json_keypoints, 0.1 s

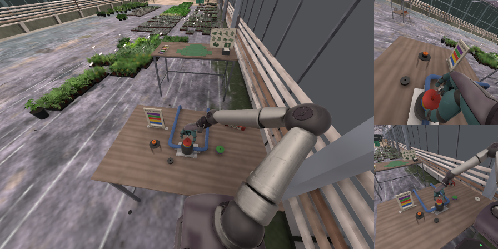R 466 192 128, -25 12 -96, 42 91 0, 42, tips 15 8 125, 15 86 126, 7 44 74, -10 40 66, -21 39 60. Base. Camera 21 160 778, 66 5 -75, 8 -100 0
{"arm": {"points": [496.5, 178.0, 243.1, 453.3, 163.9, 127.8, 479.1, 220.5, 127.9], "thumb": [15.0, 7.6, 124.5], "index": [14.8, 85.9, 125.6], "middle": [6.5, 43.7, 74.3], "ring": [-9.6, 40.3, 65.6], "little": [-21.3, 38.7, 59.7]}, "base": [0.0, 0.0, 0.000]}

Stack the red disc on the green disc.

{"arm": {"points": [496.2, 178.3, 225.3, 453.3, 164.1, 109.9, 479.2, 220.6, 110.0], "thumb": [15.1, 7.8, 124.6], "index": [14.8, 86.1, 125.2], "middle": [6.5, 43.7, 73.9], "ring": [-9.6, 40.2, 65.5], "little": [-21.0, 38.8, 59.4]}, "base": [-0.1, 0.1, 0.000]}
